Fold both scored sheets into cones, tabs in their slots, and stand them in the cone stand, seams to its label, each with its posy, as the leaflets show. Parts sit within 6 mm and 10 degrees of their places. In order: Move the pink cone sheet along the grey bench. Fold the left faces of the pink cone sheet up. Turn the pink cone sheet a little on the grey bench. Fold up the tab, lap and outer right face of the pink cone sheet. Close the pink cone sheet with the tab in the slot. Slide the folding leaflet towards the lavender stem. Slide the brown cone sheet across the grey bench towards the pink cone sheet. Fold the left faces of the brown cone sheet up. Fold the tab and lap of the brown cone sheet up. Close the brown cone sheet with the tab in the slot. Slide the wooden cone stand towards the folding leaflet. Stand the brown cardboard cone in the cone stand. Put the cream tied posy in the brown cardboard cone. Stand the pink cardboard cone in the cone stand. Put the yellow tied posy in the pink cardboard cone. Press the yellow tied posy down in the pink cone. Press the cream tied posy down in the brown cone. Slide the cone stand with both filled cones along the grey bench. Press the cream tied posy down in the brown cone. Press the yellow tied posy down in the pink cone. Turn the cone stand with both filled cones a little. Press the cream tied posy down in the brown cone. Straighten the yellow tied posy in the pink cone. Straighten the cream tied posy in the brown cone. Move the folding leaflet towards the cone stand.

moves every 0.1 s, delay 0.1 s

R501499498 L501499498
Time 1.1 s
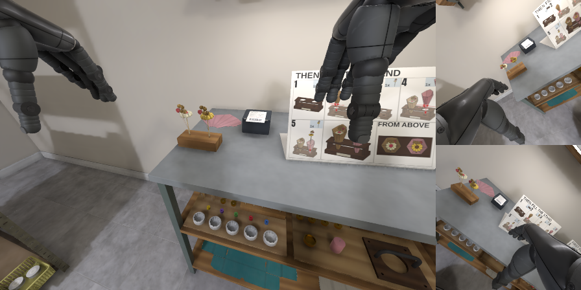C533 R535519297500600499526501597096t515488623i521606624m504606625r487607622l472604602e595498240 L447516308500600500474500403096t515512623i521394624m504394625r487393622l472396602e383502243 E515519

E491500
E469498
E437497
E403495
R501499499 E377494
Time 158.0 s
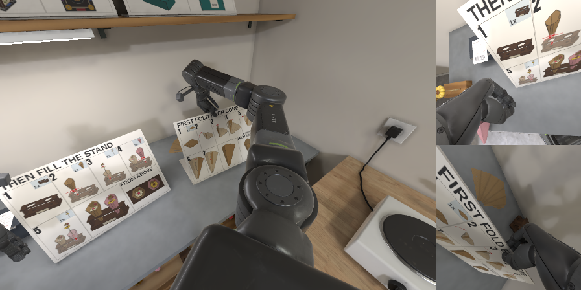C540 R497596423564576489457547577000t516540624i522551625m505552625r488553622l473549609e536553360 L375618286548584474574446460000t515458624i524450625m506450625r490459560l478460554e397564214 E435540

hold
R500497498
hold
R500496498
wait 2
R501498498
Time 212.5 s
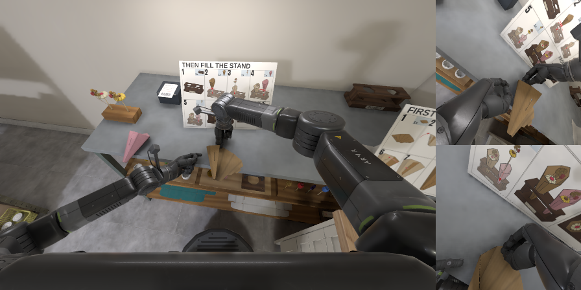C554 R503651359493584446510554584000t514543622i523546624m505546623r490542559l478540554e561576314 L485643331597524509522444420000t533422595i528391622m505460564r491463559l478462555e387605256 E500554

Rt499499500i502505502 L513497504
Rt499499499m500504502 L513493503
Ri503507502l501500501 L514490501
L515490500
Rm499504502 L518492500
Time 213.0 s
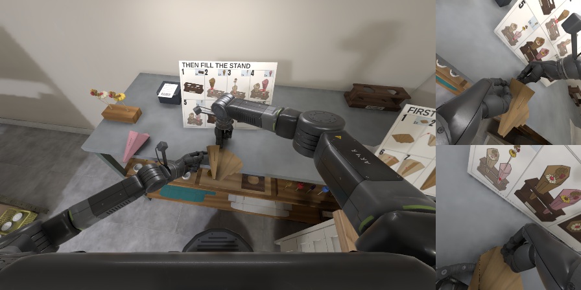C554 R503651359494584446510554584000t513540622i523545624m505547624r490542560l479540555e561576313 L492640333597524509522444420000t533422595i528391622m505460564r491463559l478462555e391609258 E500554

L520494500
Rt499501500 L520496500e513509506
L517498500i501500500
Rt499501500 L513500500
Rt499500499i504509503 L509501500i501500500
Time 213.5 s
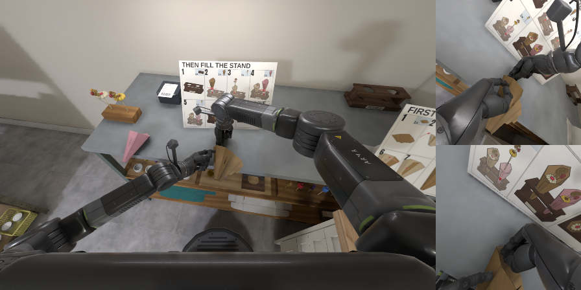C554 R503651359494584446510554584000t513539622i523544624m504547623r490542560l479540555e561576313 L500639333597524509522444420000t533422595i529390621m505460564r491463559l478462555e398613260 E500554

L506501500
hold
L500499499
L496498499
L491497499
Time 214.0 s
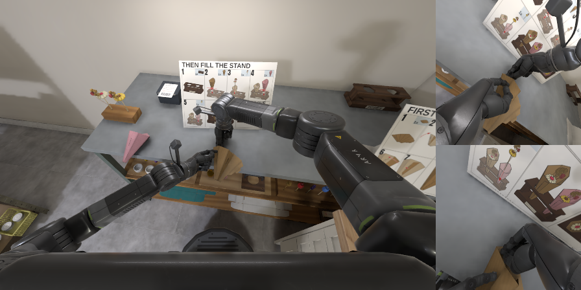C554 R503651359494584446510554584000t513539621i523545624m504547624r490542560l479540555e561576313 L501639333597524510522444420000t533422595i529390621m505460564r490463559l478462555e398613260 E500554

L486499499
L484501499i499501499
L483504499i499500500
L482504500
L480503499
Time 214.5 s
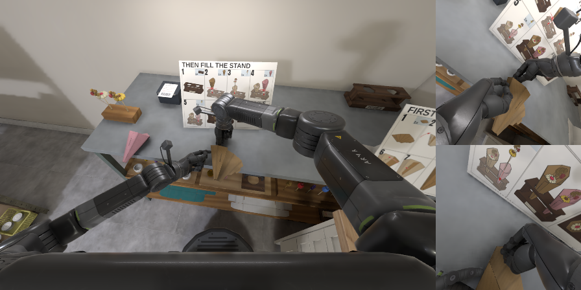C554 R503651359494584446510554584000t513539621i523545624m504547624r490542560l479540555e561576313 L492640332597524509522444420000t533422595i529390621m505460564r491463559l478462555e392609258 E500554

R501500496 L478498499
R501492496 L475492499
R502484498e506489503 L474485499
R504477502t501508498i500501499m500498498 L476480499
R507475505t504524491i496490495m500489494 L478477498
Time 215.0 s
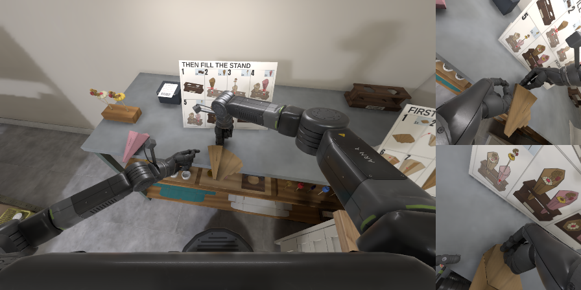C554 R503646358494584446510554583000t513541621i526550626m504550625r490542560l479540555e563572314 L480635332597524510522444420000t533422595i529390621m505460564r491463559l478462555e381599256 E500554

R507476506t506535480i494483490m499482488r500500499l500500499 L480477498e480471501
R512476504t505529483i496488493m501486491r500501497l500500498 L483477499
R520474501t502518490i498492495m501490494 L487476500
R528474498t500508495i502494498m498493496r500501497l500501498 L491475500
R530474496t498501498i502499500m497497499r500501497l500501498 L492474500
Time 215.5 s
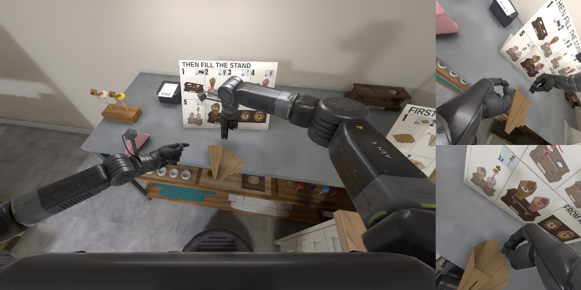C554 R511634360494584446510554583000t517552618i526546624m507548624r490543558l479540553e572566314 L472624332597524509522444420000t533422595i529390621m505460564r491463559l478462555e374586256 E500554

R524480496t495492502i500504502m497502502l500501498 L494479500
R512489497t497488503i501506502m501504503r499501498l500501498
Ri502505502r500499501l500500501 L499497499
Rr500499503l501499502
Rr500499504l501499503
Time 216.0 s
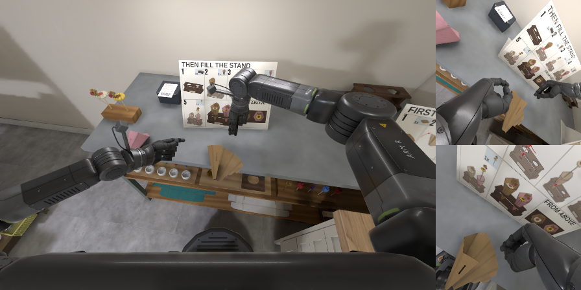C554 R517628359494584446510554583000t514543619i527553626m504550626r490542557l478541552e578564313 L470619333597524509522444420000t533422595i529390621m505460564r491463559l478462555e371582256 E500554

Rt497497501i499499500r500499503
R502499499t501514495i496491497m500492495r500499502l500500502 L502499499
Rt504529486i493483492m499485490l500500501 Lt500501502m500500501
Rt506535480i493481490m499482487r500501498l500500499 Lt498515515i499501501m500501512r500500501
Rt505531481i497484491r500501497l500501498 Lt493544530i497504503m500490541l500500501
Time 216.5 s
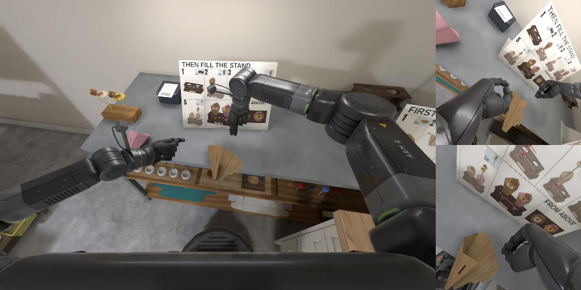C554 R517628359494584446510555583000t511547619i519546624m509551626r490542560l478541554e578564313 L470619333597524509522444420000t533426599i528390622m505461567r491463559l478462555e371582256 E500554

Rt507529480i500485491m494481487 Lt489567528i496504502m500459556r500498505l500499502
Ri499487492m494481487r500501498l500501498 Lt486572513i496504502m501436545r500499504l501499503
Rt506527480i500488493m494481488 Lt488548500m501446519r500499504l501499504
Rt506526480i500488494 Lt493525495r499498504
Rt506525480m493482489 Lm500490499
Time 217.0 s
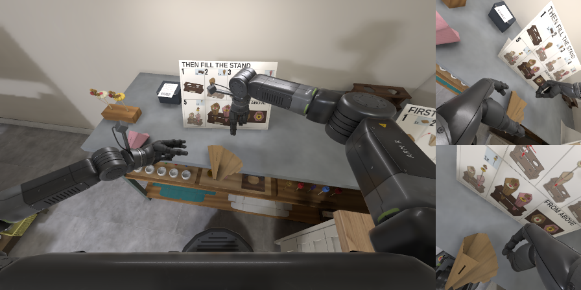C554 R517628359494584446510555583000t510548617i518544622m509553626r490543556l478542551e578564313 L470619333597524509522444420096t516508624i523394624m506398626r490461565l479461559e371582256 E500554

Ri503489495 Lt499504499r500499501
Rt507524482i506498501m494485491
Rt516526483i508511504m495496499r500498502
Rt529530480i510539506m498525510r500496524l502496510
Rt536532474i509571496m497565501r496522557l499504537
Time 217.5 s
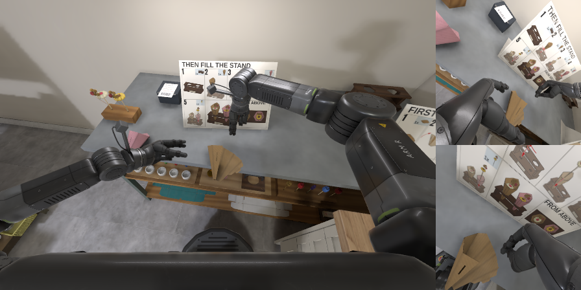C554 R517629359494584446510555583000t519562610i528558627m507559630r491539563l479540553e578564313 L470619333597524509522444420096t515512623i523395624m506394625r490460566l479461560e371582256 E500554

Rt533529469i505582473m499589478r491577554l488541551
Rt518526466i501553473m497568471r492604514l477580525
Rt509516479i500529476r496578483l483571500
Rt503510490i499511490l492539483
Rt502500504i498501499m499486512r501502498l499511491
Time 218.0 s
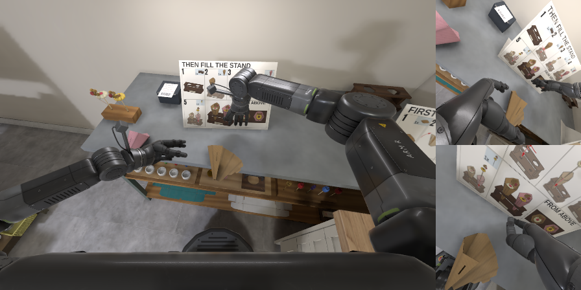C554 R517629359494584446510555583032t556598571i533640601m504648608r482642600l459617592e578564313 L470619333597524509522444420096t515512623i523395624m506394625r490460566l479461560e371582256 E500554

Rt494495511i499487512m500433518r503458521l502487508
Rt489486517i499477518m501398485r506409505l511443513
Rt479481516i499477516m501417445r507405459l518421482
Rt481487510i499487508m501464440r505443441l515440454
Rt489493504i499494504l510478456
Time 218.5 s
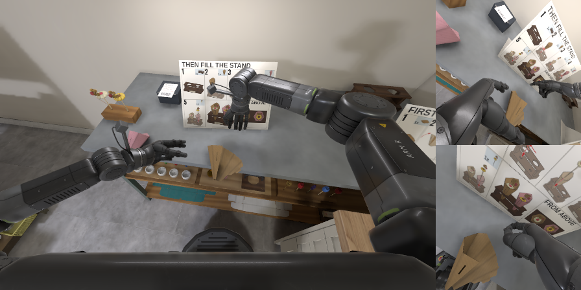C554 R517628359494584446510555583000t536580592i531616620m505541575r490537575l476538576e578564313 L470619333597524509522444420096t515512623i523395624m506394625r490460566l479461560e371582256 E500554

Rt496498500l503498482
Rt499499501m500500497r500501494l501501495
R501499498501497499500t500500502i499498500m500499498l500501497 L502499499500501501500t500492501i500504501m500505500
R501498494503491497500i499499500r500500498 L505499500500502503500t500491501i500505501
R500497491505485494500i499499500r500500499e501491501 L508499502500503504500t500492501i500506501m500505500
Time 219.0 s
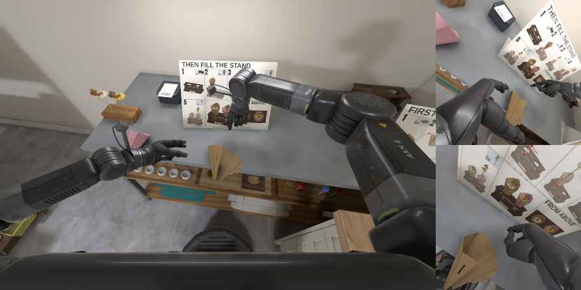C554 R517628359498585447507553585000t532578594i529608623m505540564r490537559l478538555e578564313 L470619333596526508522444420092t515505624i523399625m506398625r490460566l479461560e372582257 E500554

R501497490506483493500i500502498 L510499503500504504500t500494500i500505500m500505500
R500495490506483492500 L509499503500505505500t500495500i500504500m500505500
R501495490506483492500i501504498 L508499502500505505500t500495500i500504500m500505500
R500494490506483492500 L508499502499504505500t500494500i500504500m500505500
R501493490506483491500 L508498503499504505500t500494500i500504500m500505500
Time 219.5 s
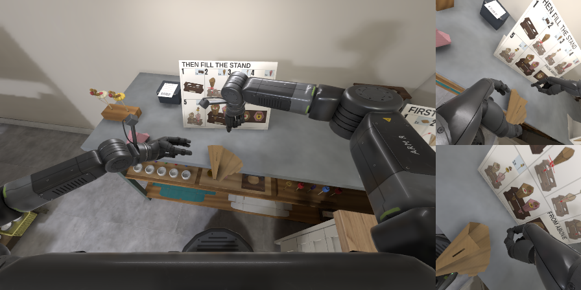C554 R518627355525588459487544589000t532578595i529606624m505540564r490537559l478538554e578559314 L474619334594533501520446418076t515497624i523406626m506405625r490460566l479461560e374583263 E500554

R500493490505483490500 L508498504500504505500t500495500i501504500m500505500
R500492491505484490500i500504498 L508498504500505505500t500495500i501504500m500505500
R500492492505485490500 L507498504499504505500t500496500i500504500m500505500
R500491492506484489500 L507497504499504505500t500496500i500504500m500505500
R500491492505484488500e490485503 L506498504500504505500t500496500i500504500m500505500
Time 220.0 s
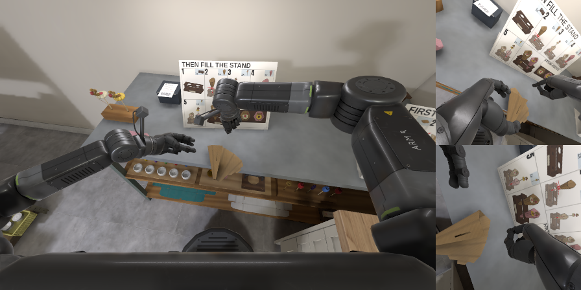C554 R519623351549584478470540586000t532578595i528606624m505540564r490537559l478538554e575554315 L477619336591541493518446418062t515490624i524412626m506413625r490460566l479461560e377584269 E500554

R501491492505485488500 L506498504500505505500t500496500i500504500m500505500
R501491493504485488500 L506498504500505505500t500496500i500504500m500505500
R501492494504485488500 L506498505499504505500t500497500i500504500m501505500
R501491494504485488500 L506497505499504505500t500497500i500504500m501505500
R501491494503485487500 L506497505499504505500t500497500i500505500m500505500
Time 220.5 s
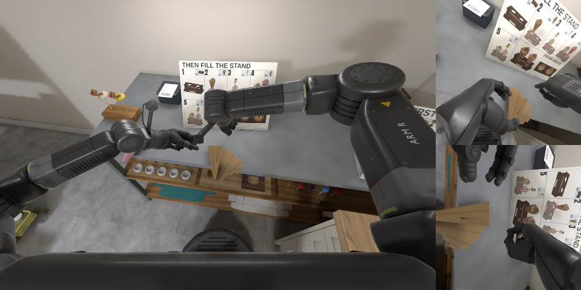C554 R519619349569572500456542579000t532578595i528606624m505540564r490537559l478538554e571549316 L480619339586548486516447417049t515484624i524419626m507421625r490460566l479461560e381584275 E500554

R501492495503485487500 L505498505500505505500t500497500i500505500m500505500
R501492495502485487500 L505498505499505505500t500496500i500505500m500505500
R502492496502486487500 L505497506499504505500i500506500m500505500
R502492496501486487500 L506497506499504505500t500496500i500506500m500505500
R502494497501485487500 L505497506500505504500t500496500i500506500m500505500
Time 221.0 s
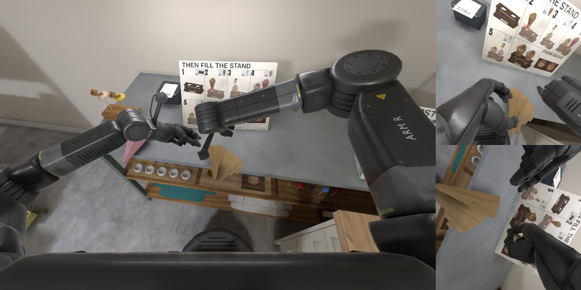C554 R520615348581554522447551568000t532578595i528606624m505540564r490537559l478538554e566544317 L482619342581555479514447416036t515479624i524427626m506429625r490460566l479461560e385584282 E500554

R503494497501485487500 L505498505500505504500t500496500i500506500m500505500
R503494498500485487500 L505498505499505505500t500496500i500506500m500505500
R503494498500485487500e491487499 L505498506499505505500t500496500i500506500m500505500
R504495499500486487500e492488499 L505497506499505504500t500496500i500506500m500505500e508494514
R504495498500485487500e494491499 L505497505500505504500t500496500i500506500m500505500
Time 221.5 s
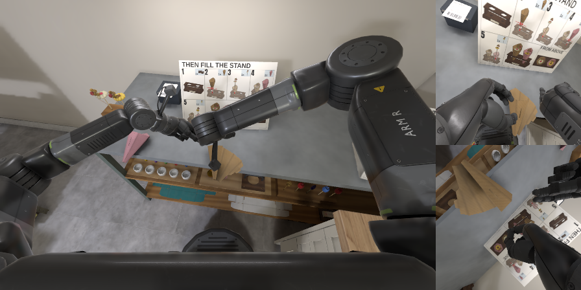C554 R521611349583535544445564554000t532578595i528606624m505540564r490537559l478538554e562538317 L484618345574561471510447416021t516473624i524437626m506437625r490460566l479461560e389582288 E500554

R503495498499485487500e500500500 L505496506500505504500t499495500i500506500m500505500
R504497498499485487500e502505500 L506499506500505505500t499495500i500506500m500505500
R504497499500486487500e505506501 L507498506500504505500t500495500i500507500m500505500
R505497499501485487500e507507501 L507498505500504505500t500495500i500507500m500505500
R504497498501485487500e503502500 L508497505500505504500t500495500m500505500
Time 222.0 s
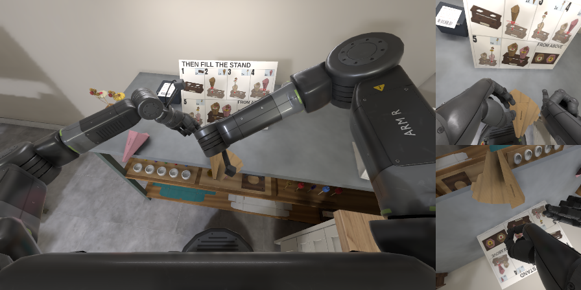C554 R522610349574517565449576539000t532578595i528606624m505540564r490537559l478538554e563541317 L486618348566566465508447415005t515466625i524446626m506445625r490460566l479461560e394580294 E500554

R504499498500485486500e505505500 L508500505499505505500t500495500m500505500
R504498497501486486500e506507500 L509499504500505505500t500495500m500503500
R504497497502486487500e509509500 L510496505501505505500t500495500
R505500496502486487500e511512500 L511499504500504505500t500497499i499502499m500501499
R505500496502486486500e513517500 L513499504500504505500t501487495i498507497m499506496r500500499l500500499
